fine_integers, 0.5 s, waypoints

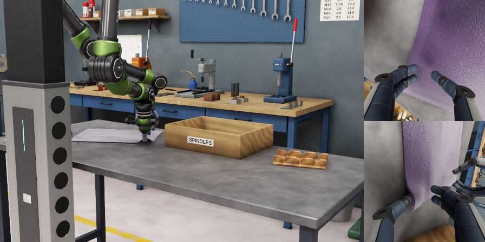R 395 -87 31, 58 43 -70, 56 41 72, 26, tips 0 -22 145, 12 21 147, -12 21 147. L 517 4 46, 14 0 -99, -70 70 -10, 27, tips 0 22 146, 12 -22 147, -12 -22 147. Base. Camera -1140 -1418 458, 79 58 -17, 59 -80 0
39519,-8662,3144,11822,23241,9872,2646,0,-2240,14523,1151,2113,14675,-1152,2119,14654,51739,445,4557,-11567,27808,-843,2679,0,2236,14611,1152,-2152,14672,-1151,-2154,14708,0,0,0

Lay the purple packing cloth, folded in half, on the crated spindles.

37130,-10244,3615,11821,23241,9874,2745,0,-2263,14529,1152,2133,14674,-1152,2118,14651,51529,3577,5661,-11583,27897,-683,2757,0,2223,14613,1152,-2238,14632,-1152,-2231,14666,5,-14,-1
